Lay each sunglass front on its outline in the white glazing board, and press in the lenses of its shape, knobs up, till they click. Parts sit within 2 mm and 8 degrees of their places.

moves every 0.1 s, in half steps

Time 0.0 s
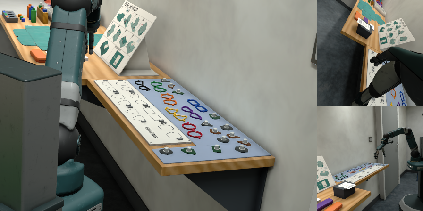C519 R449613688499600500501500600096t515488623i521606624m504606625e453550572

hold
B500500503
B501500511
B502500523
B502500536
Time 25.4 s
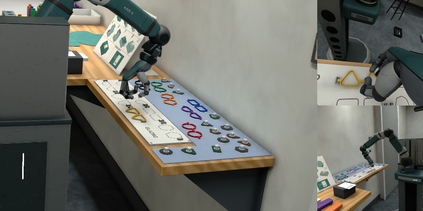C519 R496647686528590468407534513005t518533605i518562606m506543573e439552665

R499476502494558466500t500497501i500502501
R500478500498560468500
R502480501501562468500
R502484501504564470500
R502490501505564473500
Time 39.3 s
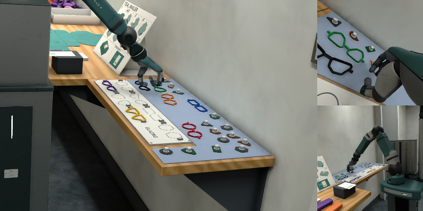C519 R507656751499600503598500521008t518530606i518563608m506544574e412550722

B517500500
B533500500
B544500500
B545500500
B538500500
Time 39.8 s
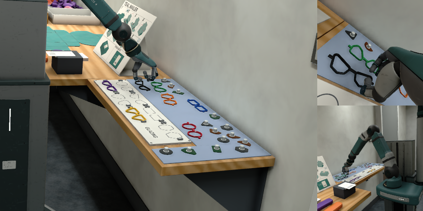C519 R501656769500600503598500521008t518530606i518563608m506544574e406550738

B524500500
hold
hold
hold
hold
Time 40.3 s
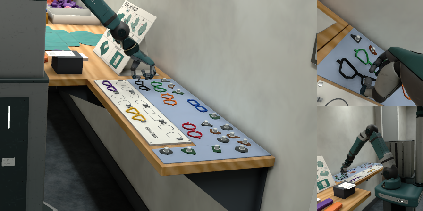C519 R499656772499600503598500521008t518530606i518563608m506544574e404550744

hold
R500500500
hold
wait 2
R501502505
R504506512500498500500
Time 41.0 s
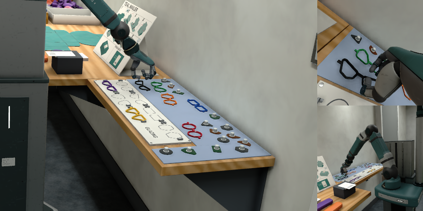C519 R499656773499600503598500521008t518530606i518563608m506544574e404550744

R506514513
R506520513500498500500
R504524509500498500500
R501526503
R500526500
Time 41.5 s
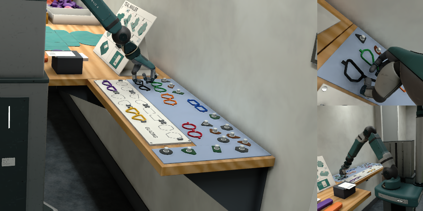C519 R500661775499600503597500523008t518530606i518563608m506544574e408552746

R500520500
R500514500
R498510499
R498510499
Rt500505501i500496501
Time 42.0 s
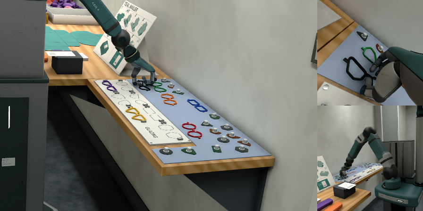C519 R501664775500600503597499522008t518530606i518563607m506544574e410553746

hold
hold
Rt500502500i500496500
Ri500496500
Rt500501500i500496500
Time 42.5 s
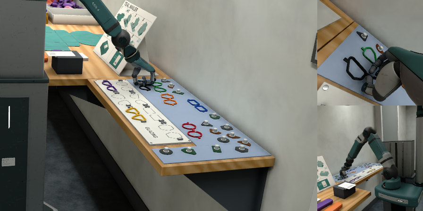C519 R501664775500600503597499522000t517535606i519558607m506544574e410553746

Rt500497501i500496501
hold
Ri500496501
Ri500496501
hold
Rt501506498i501496498m500500499
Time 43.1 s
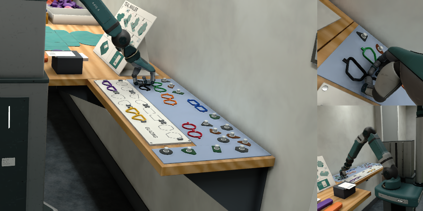C519 R501663775500600504597499522000t517534606i519553607m506544574e410553746

Rt502513494i502491494m500500497
Rt502518490i503486490
Rm500500497
Rt502518490i503484490m500500497
Rm500500497
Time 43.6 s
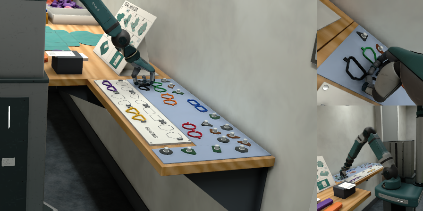C519 R501663775500600504597499522000t518536606i519553607m506544570e410553746

Rm500500497
hold
Rm500500497
R498506499
R498502499
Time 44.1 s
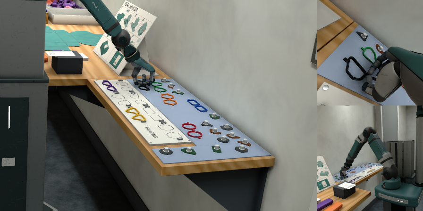C519 R501663775500600503597500522000t518536606i519553607m507544566e410553746

R498496499i503484489m500500497
R498488499
R500476500
R497466501m500501499
R489462503
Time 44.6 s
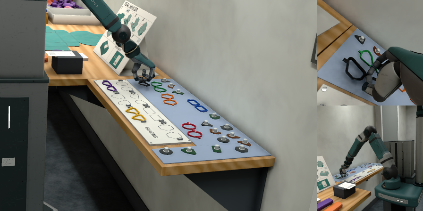C519 R500658775499600503597500523000t518536607i519553608m507544563e407551745

R474464508500498500500
R451476515502496501500
R428490522502494501500
R419498526503494502500
R419500526503494502500
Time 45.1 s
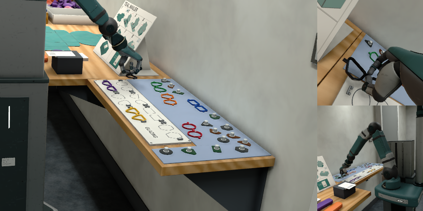C519 R484654780499600505596500527000t518536607i519553608m507545563e395546744

R438500521502494501500
R461500514
R483502509501498503500
hold
R499500502
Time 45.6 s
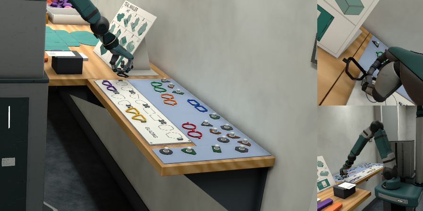C519 R477654783498600506596501529000t518536607i519553608m507545563e389544743

hold
B499500500
B493500500
B481500500
B467500500
B455500500
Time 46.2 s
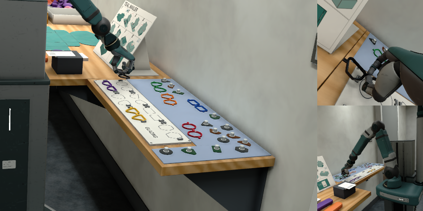C519 R479654776498600506596501529000t518536607i519553608m507545563e392544736

B446500500
B439500500
B436500500
B437500500
B442500500
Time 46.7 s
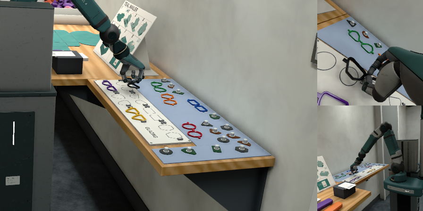C519 R491654746498600506596501529000t518536607i519553608m507545563e403544706

B448500500
B458500500
B470500500
B484500500
hold
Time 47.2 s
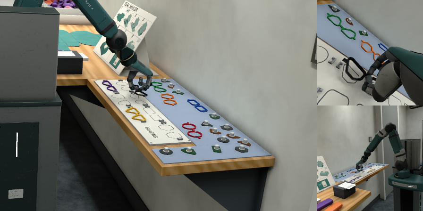C519 R498654727497600506596501529000t518536607i519553608m507545563e410544688

hold
hold
hold
hold
hold
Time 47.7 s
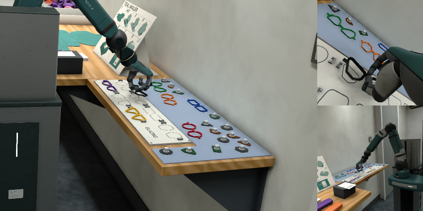C519 R497654728498600506596501529000t518536607i519553608m507545563e410544688

R503506502498498499500
R506512501497496498500
R506522501497496498500
R502528501
R500526500
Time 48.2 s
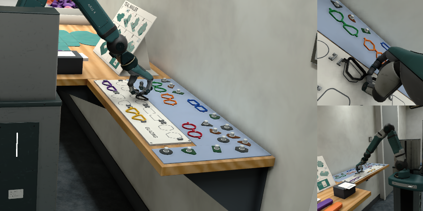C519 R498659728498600504595500531000t518536607i519553608m507545563e413545689

R500520500
R500516500
R500512500
R500508500
R500504500
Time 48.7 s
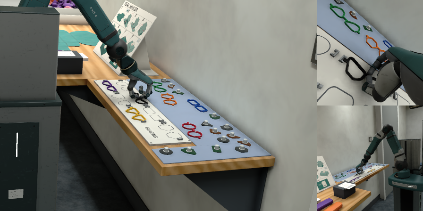C519 R499662728498600504595500531000t518536607i519553608m507545563e416546690

hold
hold
Rt501509495i501491494
R500500500t501500500i500499500
Rt500498500i499502500
Rt499496500i496505500
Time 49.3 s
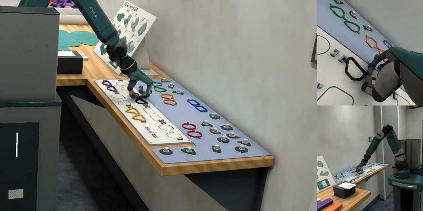C519 R499662728498600504595500531000t518535607i521553608m507545563e416546690

Rt499491500i498512500m500499503
Rt499491501i498512500m500499507
R500498500t500497500m500499509
Ri499503500
Rm500500505
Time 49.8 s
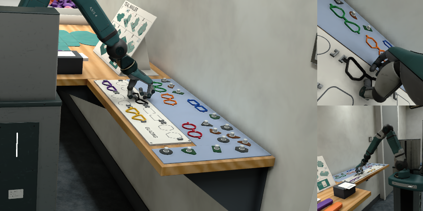C519 R499662728498600504595500531012t518528607i518566608m507543571e416546690

hold
R500492500
R500480500
R505470503
R515466509501500498500m500500501
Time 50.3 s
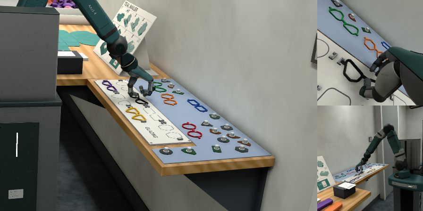C519 R499658728499600504595500531011t518529607i518566608m507543574e414545690

R536476517
R559490526501500498500
R581500537504502498500t500503499i500497499m500500499
R593502544505502496500t500501500i500499500m499500500
R599502545505502496500t500504499i501496499m500500499
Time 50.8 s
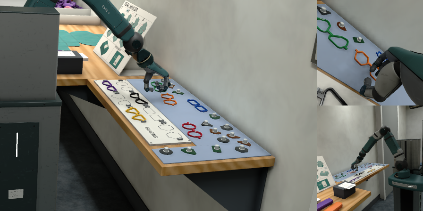C519 R516655736500600506595498530009t518530606i518564607m506543574e424550694

R602500544505502496500t500499500i500500501m500500501
R592502541505502496500t500502499i500497499m500500499
R579502535503502495500t500499500i500501500m500500501
R556500527503502495500
R535500516t500499501
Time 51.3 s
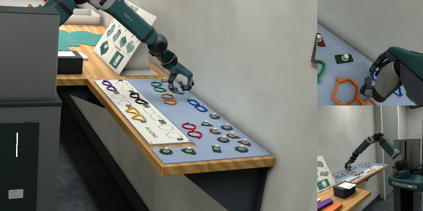C519 R538656746503600509596495529007t518531606i518563607m506543574e439561700

R516500508502500497500
hold
hold
hold
B499500500
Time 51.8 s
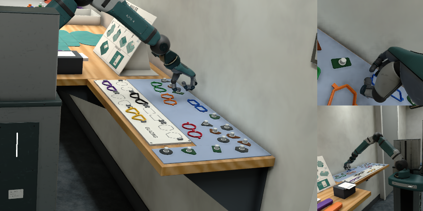C519 R540656747504599510596493529008t518531606i518564607m506543575e440562701

B490500500
B475500500
B461500501
B454500501
B456500501
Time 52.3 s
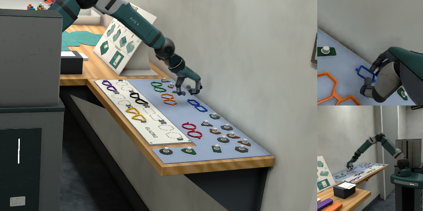C519 R545656733504599510596493529008t518531606i518564607m506543575e445562687

B466500501
B483500500
hold
hold
hold
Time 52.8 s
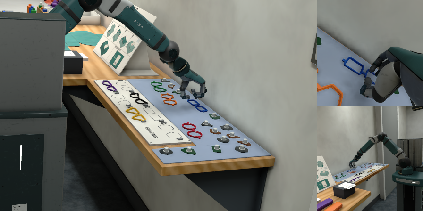C519 R548656726504599510595493529008t518531606i518564607m506543575e448562679

hold
hold
R504502505
R509506508
R514514511
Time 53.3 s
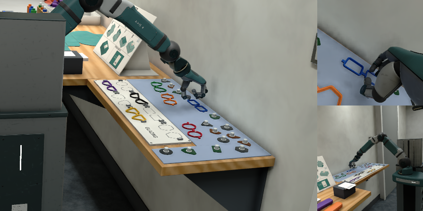C519 R549656726504599510595493529008t518531606i518564607m506543575e449563680

R516518512
R513522510
R504524505
R500524500
R500522500
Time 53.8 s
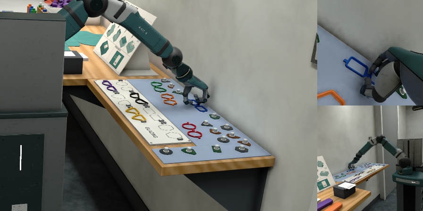C519 R551662728504599510595493529008t518531606i518564607m506543575e453567681

R500514500
R500510500
hold
Rt500499501
Rt500504501i500495500
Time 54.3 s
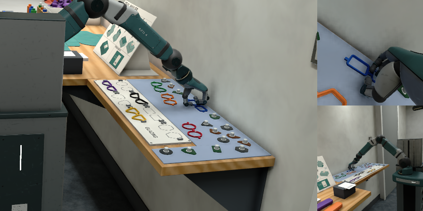C519 R552663728504599510595493529007t518531605i518564607m506543575e454568682

hold
hold
Ri501495500
Rt500501501
Rt500497501i501496500
